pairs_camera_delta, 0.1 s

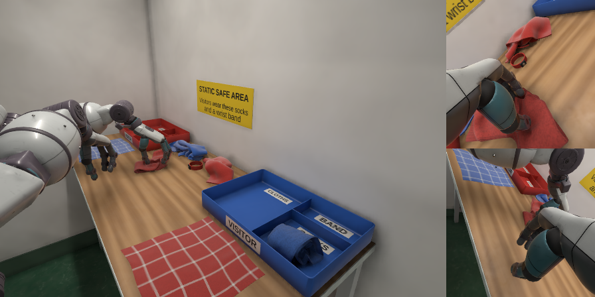R -434 78 857, -1 93 36, 21 -35 91, 42, tips 21 26 153, 30 89 155, 6 89 155. L -303 52 1088, -1 93 36, -98 6 -18, 47, tips 22 -24 153, 30 -91 155, 6 -92 154. Base. Camera 477, 1 -93 -36

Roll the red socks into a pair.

R: position x=+0 y=+0 z=+0 grip=+1 thumb thumb_x=+0 thumb_y=+0 thumb_z=+0 index index_x=+0 index_y=+1 index_z=+0 middle middle_x=+0 middle_y=-1 middle_z=+0 | L: position x=-1 y=+0 z=+0 rotation rx=+0.0 ry=+0.1 rz=+0.1 grip=+1 thumb thumb_x=+0 thumb_y=+0 thumb_z=+0 middle middle_x=+0 middle_y=-1 middle_z=+0 | base forward=+0 left=+0 turn_left=+0.0
